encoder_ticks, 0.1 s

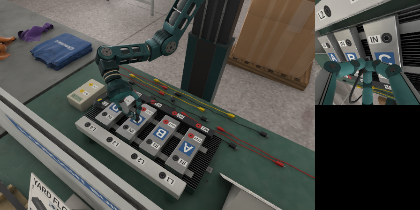R joints 24 26 74 63 -89 127, 532 -26 170, -2 50 -87, -73 -60 -33, 5, tips 0 -13 150, 2 1 150, -15 8 152. Torso joints 811. Base. Camera 890 317 769, -56 -37 -74, -57 82 3
2324,2344,2895,2760,1030,3490,5,0,-13,150,2,1,150,-15,8,152,811,0,0,2048

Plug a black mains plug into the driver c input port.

2329,2412,2785,2703,1059,3479,4,-1,8,137,-6,-7,144,9,-14,131,811,0,0,2048
